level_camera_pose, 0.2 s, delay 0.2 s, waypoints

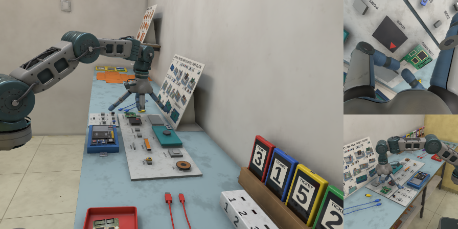R -112 347 1030, 0 100 -1, -28 1 96, 11, tips 0 -15 128, 124 0 138, 0 15 128, -124 0 138. Camera 389, 3 31 95, 99 -11 0
R472587507500600499472501596011t500500500i500500500m500500500r500500500

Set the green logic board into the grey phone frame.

R472589511500600500472500596011i499500501m500499500
